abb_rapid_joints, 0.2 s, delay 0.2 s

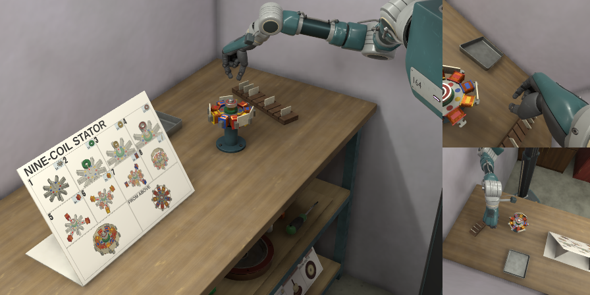R joints -32 48 47 104 40 -70 28, 336 -607 959, 1 0 -100, 71 -71 0, 4, tips 15 33 125, 16 60 126, 7 43 74, -10 41 65, -21 39 59. Torso joints 784. Base. Camera 895 1049 1858, -25 -80 -55, -95 30 -1
MoveAbsJ [-32.0,47.6,47.1,103.9,40.2,-69.8,28.0], vmax, fine, tool0;
g_MoveTo 3.7;
Set_thumb [15.2,33.0,124.6];
Set_index [15.6,60.2,125.9];
Set_middle [6.5,43.3,73.7];
Set_ring [-9.7,40.8,65.4];
Set_little [-21.5,38.9,59.5];
Set_torso [783.8];
Set_base [0.0,0.0,0.0];

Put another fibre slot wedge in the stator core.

MoveAbsJ [-32.7,42.9,51.5,95.7,33.6,-67.5,31.5], vmax, fine, tool0;
g_MoveTo 3.9;
Set_thumb [15.2,33.1,124.6];
Set_index [15.6,60.1,125.9];
Set_middle [5.8,43.9,74.3];
Set_ring [-9.7,39.8,65.9];
Set_little [-21.3,38.7,59.6];
